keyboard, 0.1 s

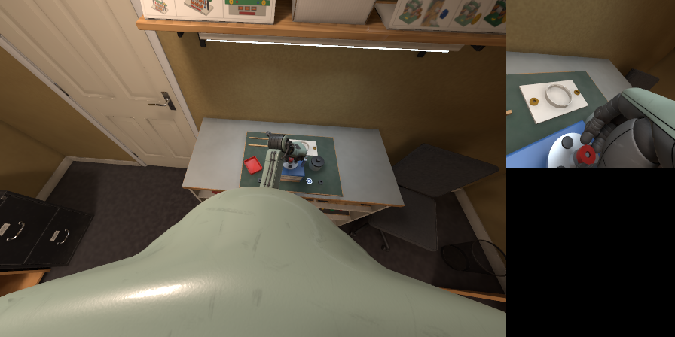R 204 770 477, 0 100 1, 91 0 42, 25, tips 20 34 149, 31 79 150, 8 78 150, -13 48 80. Camera 915, 0 88 47, 100 0 0

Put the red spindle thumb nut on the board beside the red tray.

> e9
